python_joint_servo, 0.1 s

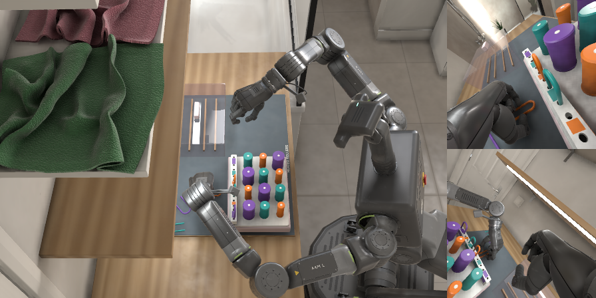R joints 137 36 -73 99 -90 64 -151, 558 -21 1073, 30 25 -92, 65 65 39, 12, tips 17 27 106, 18 65 107, 6 44 73, -10 40 65, -21 39 59. L joints 114 36 -76 75 112 -77 -32, 626 127 855, -6 -3 -100, -30 96 -1, 8, tips 17 -31 107, 18 -64 108, 7 -44 74, -10 -41 66, -22 -39 60. Torso joints 85. Base. Camera 345 879 2328, 16 -53 -83, -97 -24 -3
right.servo_j([2.384, 0.625, -1.269, 1.733, -1.572, 1.117, -2.634])
right.gripper.move(0.012)
right.move_thumb(0.017, 0.027, 0.106)
right.move_index(0.018, 0.065, 0.107)
right.move_middle(0.006, 0.044, 0.073)
right.move_ring(-0.010, 0.040, 0.065)
right.move_little(-0.021, 0.039, 0.059)
left.servo_j([1.989, 0.633, -1.325, 1.303, 1.957, -1.346, -0.558])
left.gripper.move(0.008)
left.move_thumb(0.017, -0.031, 0.107)
left.move_index(0.018, -0.064, 0.108)
left.move_middle(0.007, -0.044, 0.074)
left.move_ring(-0.010, -0.041, 0.066)
left.move_little(-0.022, -0.039, 0.060)
torso.move(0.085)
base.move(0.000, 0.000, 0.000)

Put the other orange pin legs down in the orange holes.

right.servo_j([2.360, 0.539, -1.298, 1.715, -1.685, 0.945, -2.615])
right.gripper.move(0.011)
right.move_thumb(0.017, 0.028, 0.106)
right.move_index(0.018, 0.062, 0.107)
right.move_ring(-0.010, 0.040, 0.066)
left.servo_j([1.996, 0.635, -1.329, 1.307, 1.960, -1.346, -0.557])
left.gripper.move(0.007)
left.move_thumb(0.017, -0.028, 0.105)
left.move_index(0.018, -0.059, 0.106)
left.move_middle(0.007, -0.044, 0.071)
left.move_ring(-0.010, -0.041, 0.063)
left.move_little(-0.021, -0.039, 0.057)
torso.move(0.083)
